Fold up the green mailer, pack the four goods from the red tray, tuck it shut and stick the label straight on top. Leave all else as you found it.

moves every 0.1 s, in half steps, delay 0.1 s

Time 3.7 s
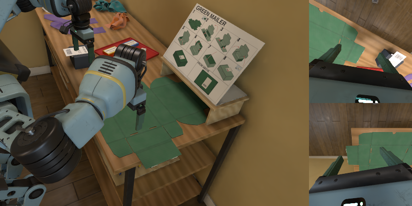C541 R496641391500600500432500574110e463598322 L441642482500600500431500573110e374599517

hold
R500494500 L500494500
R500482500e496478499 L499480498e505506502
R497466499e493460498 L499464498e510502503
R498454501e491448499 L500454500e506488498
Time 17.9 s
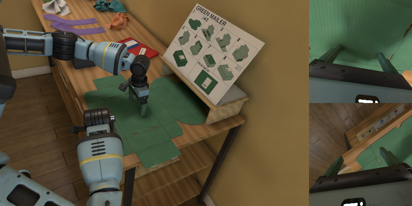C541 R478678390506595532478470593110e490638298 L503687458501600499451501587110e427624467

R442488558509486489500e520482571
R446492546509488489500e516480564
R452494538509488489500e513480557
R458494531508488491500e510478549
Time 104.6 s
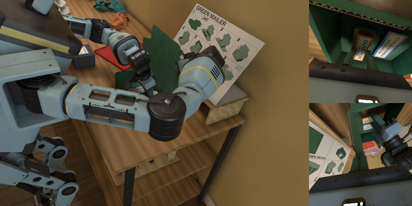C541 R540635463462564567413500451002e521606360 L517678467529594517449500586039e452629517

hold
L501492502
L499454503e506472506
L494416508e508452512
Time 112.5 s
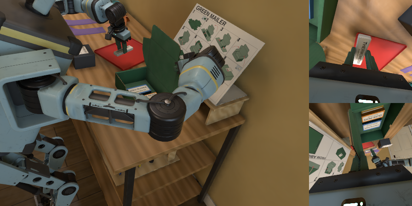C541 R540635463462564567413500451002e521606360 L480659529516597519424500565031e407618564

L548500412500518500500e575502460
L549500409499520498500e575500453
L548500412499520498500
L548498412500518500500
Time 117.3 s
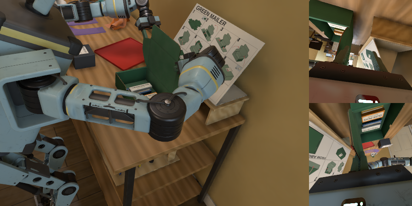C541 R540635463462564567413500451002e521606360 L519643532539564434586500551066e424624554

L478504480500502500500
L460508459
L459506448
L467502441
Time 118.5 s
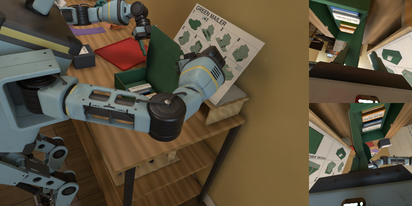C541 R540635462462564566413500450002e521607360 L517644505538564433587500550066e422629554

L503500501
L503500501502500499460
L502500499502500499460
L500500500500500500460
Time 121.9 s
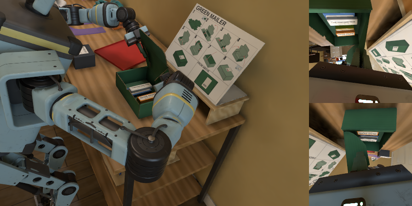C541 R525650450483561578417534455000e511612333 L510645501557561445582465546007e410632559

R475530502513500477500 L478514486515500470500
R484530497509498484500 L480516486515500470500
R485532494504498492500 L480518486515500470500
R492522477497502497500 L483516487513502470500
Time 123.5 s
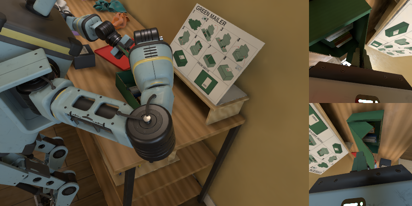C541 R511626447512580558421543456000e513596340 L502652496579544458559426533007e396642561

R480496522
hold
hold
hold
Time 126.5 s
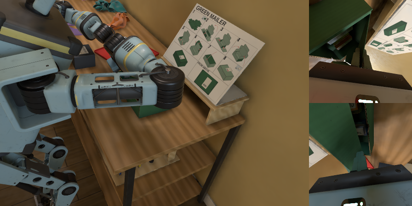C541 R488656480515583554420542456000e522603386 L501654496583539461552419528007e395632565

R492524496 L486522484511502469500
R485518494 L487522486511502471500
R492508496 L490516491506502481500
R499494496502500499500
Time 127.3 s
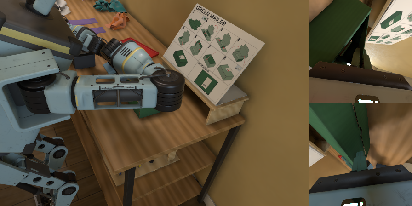C541 R484657476513583554420541456000e522604384 L498660494590524464532407517007e387647560

R551454508502498512500 L499502498499500498500
R557468512501498510500
R554498515500498506500 L500500500
R546524518
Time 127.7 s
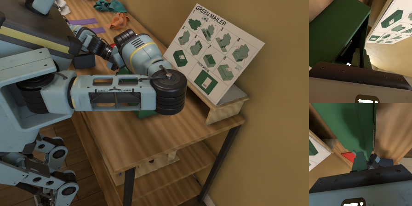C541 R494647477505583556418535455000e522599376 L498660493590524464532407517007e387646560

R529542509
R511544502
R502528499
hold
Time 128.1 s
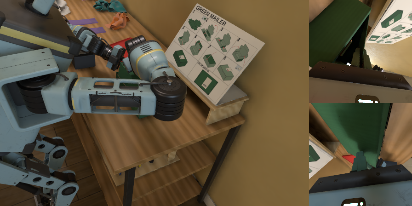C541 R501655480504583555418534454000e523605376 L498660494590524464532407517007e387646560

hold
L500498500495500498514
hold
hold
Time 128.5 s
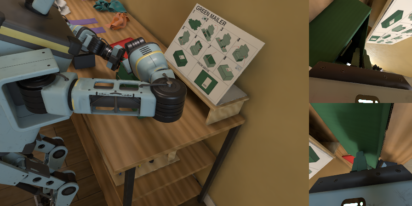C541 R501655480504583556418534455000e523605376 L498660493590525464532407517014e388646560

L500498500499500496500
L499498504
R496512501500502500500 L494498521
R494518500 L488498546
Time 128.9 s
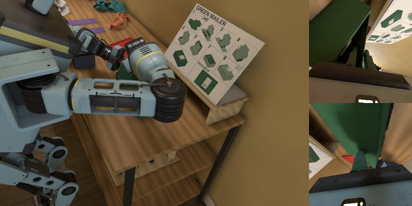C541 R501655480504583556418534455000e523605376 L498660494590523464531407518021e387647559

R494518500498502501500 L480496570
L470492584500498500507
L451484584503490503500
R497504497 L431482576506482506507
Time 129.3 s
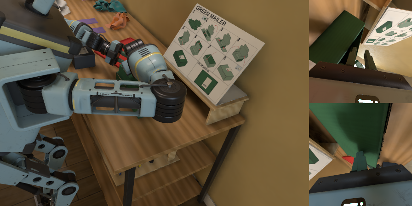C541 R500657480505583556417534456000e523606376 L493659507591523464531407518029e377639564

R496520493 L427480576506478506500
R495536491 L432478578508478506507
R499542490e501516491 L437478581508476506500
R501538491 L439480582506476506505
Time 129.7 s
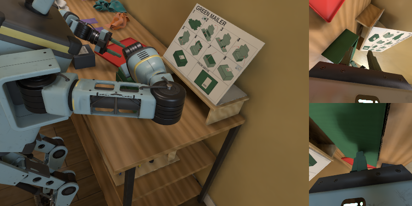C541 R499661479505583556417534456000e523609376 L478654525594529480532407518043e356626565

R502532495 L444482585507478508500
R501528497 L446484588509478508500
R502518499 L443490587508476506500
R503510497 L440492584508476506500e447434469
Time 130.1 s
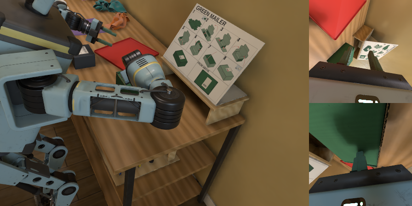C541 R499668478505583556417535456000e523612375 L465650543594535498534408518048e341609562

R511490490498500501500 L440494573506478506500
R523470480 L441496562506480504503
R533460474501500497500 L440498554506482504500
R540468467503500497500 L436498554506482506500
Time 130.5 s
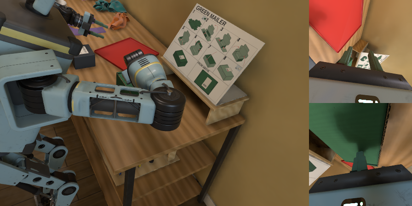C541 R502665476505583556417534456000e523610372 L451648560591538516535408519051e330597554

R547480463e493486443 L431498551506482506500
R552490459504498499500e489490438 L428498548506484504500
R551492457503498497500 L425498540506484504500
R552492455503500497500 L422498537506484504500
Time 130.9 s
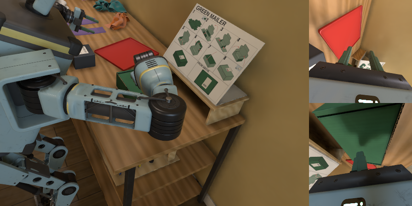C541 R512660467506581558418537456000e521607360 L436648571587541529536409519051e321590545

R561492450503500497500 L412500534506484504500
R568490445503500497500 L409498531506484504500
R569488443503500497500 L441498518503490503500
R566490446505500496500
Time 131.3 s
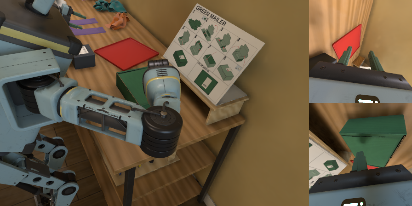C541 R525658456508580560419540457000e517607347 L417647578581542541537409520051e309588531

R540496469e487496473 L501502502
R514500491
hold
R498500501
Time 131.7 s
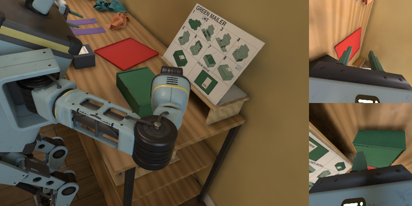C541 R534656449509578562420542458000e514607339 L414647579580542542537409520051e308587529

hold
hold
hold
R499500503
hold
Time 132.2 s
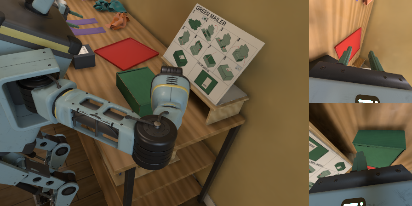C541 R534657449509578561420542458000e514607339 L414647579580542542537409520051e308587529

hold
hold
B498499500
B494494500
B488488500
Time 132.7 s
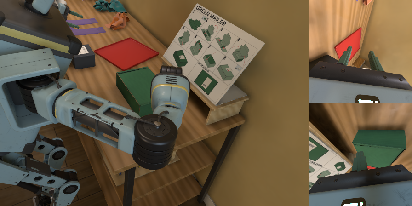C541 R534657449509578561420542458000e514607339 L414648579580542542537409520051e308587528

B481481500
B475476500
B471472500
B468469500
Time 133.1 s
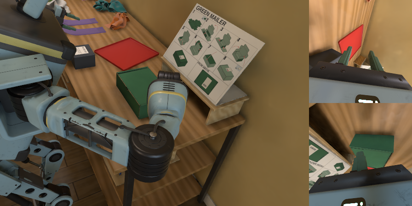C541 R530657437509578561420542458000e510607325 L410648567580542542537409520051e304587514

B466467501
B465466501
B465466500
B466467500
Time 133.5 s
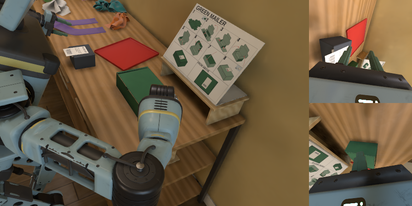C541 R525657419509578561420542458000e505607310 L405647549580542543537409520051e299587498

B469470500
B473474500
B478479500
B484485500
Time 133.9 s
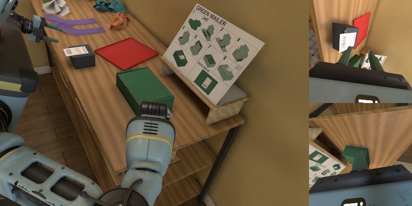C541 R519656400509578562420542458000e500607291 L399647530580542543537409520051e294587480

B491491500
hold
hold
hold
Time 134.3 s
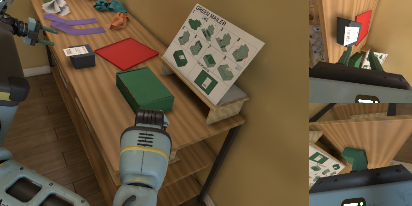C541 R517656394509578562420542458000e498607285 L397647524580542543537409520051e292587473

hold
hold
hold
hold
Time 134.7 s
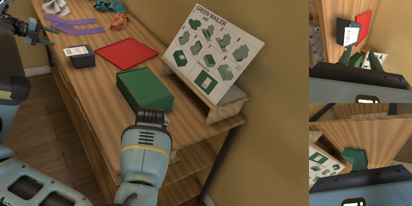C541 R518656395509578561420542458000e498607285 L398647524580542543537409520051e292587474

L501504502
L506524504
L510544509
L512554511500502500500
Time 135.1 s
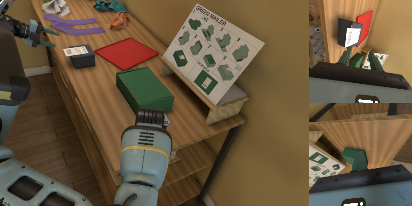C541 R518656394509578561420542458000e498607285 L398651525580542543537409520051e292589475

L510556511
L512554511
L515550512500502500500
L522536516
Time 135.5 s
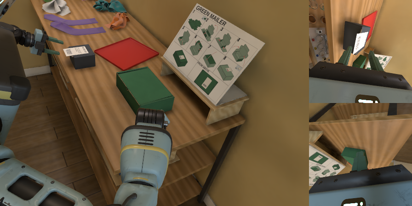C541 R518656395509578561420542458000e498607285 L401663528581542542537409520051e294600481

L529522518
L529510516
L525502512501500502460
L515500507501500502460
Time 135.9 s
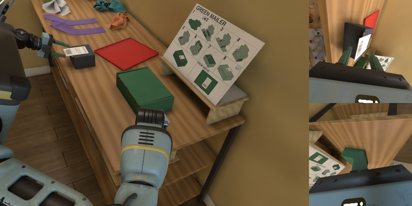C541 R518657395509578561420542458000e498607285 L407667531581542541537409519051e299604488

L508500504500500500460
L503500503500498500468
hold
hold
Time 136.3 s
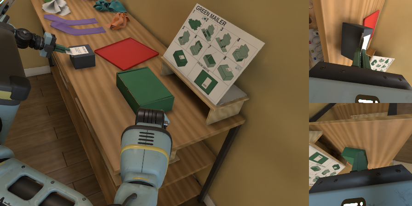C541 R518656395509578561420542458000e498607285 L409667532580542542538409519000e302604490

hold
hold
hold
L474468486
L455436473
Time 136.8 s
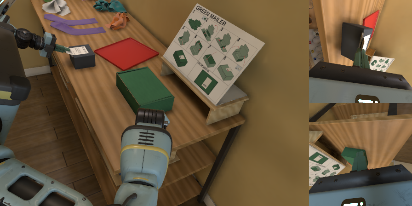C541 R518657395509578561420542458000e498607285 L409666532580542542538409519000e302604490

L474430469500500500500
L521438474
L557460481
L576476480
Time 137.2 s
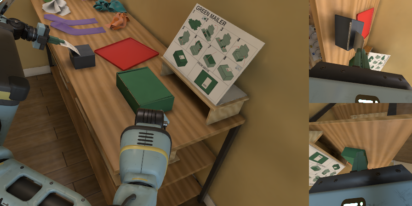C541 R517656394509578561420542458000e498607285 L407652526580542542538409519000e298592484

L583482478
L587486477
L586488475500498500500
L586488473
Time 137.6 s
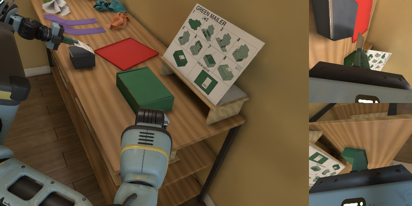C541 R518656394509578561420542458000e498607285 L426649521581542542537409519000e311592496

L582488468
L579488465
L574486456
L572488446
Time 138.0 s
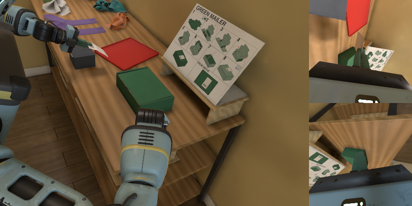C541 R518656395509578561420542458000e498607285 L444646514580542542537409520000e324607506

L569492441
L567496441
L564498440500498500500
L565500438
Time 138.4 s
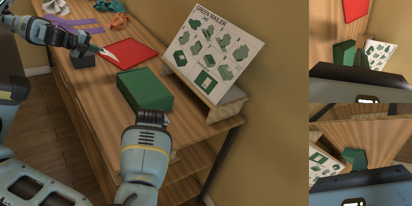C541 R518656395509578561420542458000e498607285 L460645501580542542537409520000e344626511

L569500441e608554488
L572502444e608542482
L575502447
L581502447
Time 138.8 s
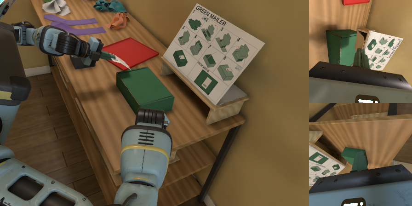C541 R518657395509578561420542458000e498607285 L475645488580543543537409521000e368639509

L584500448
L584500450502498499500
L585502452
R500500506 L583508453
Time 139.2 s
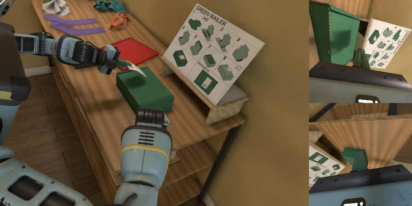C541 R518656395509578561420542458000e498607285 L494646477579542544537409520000e391645500

R504502543 L570530457
R507504582 L550554468e535518465
R507506601 L521570482e506524479
R508504603 L497572491e483530489
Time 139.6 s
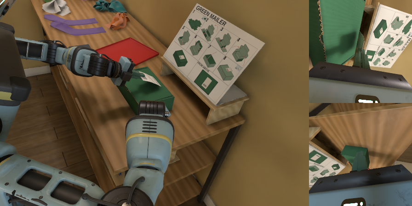C541 R519657407509578561420542458000e502607294 L508654468579542544537409520000e405648490

R507504601 L487560494
R507504601 L490544495
R509504601e506502599 L495524498
R509504601e499500604
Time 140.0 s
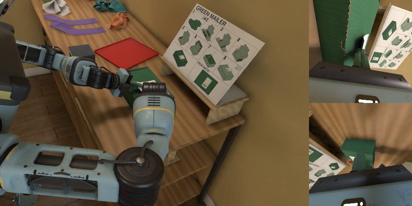C541 R520658429509579561420542457000e507608316 L506666467579542544537409520000e402654488

R509504601e492504602
R507504601e485508604
R509504601
R510502602
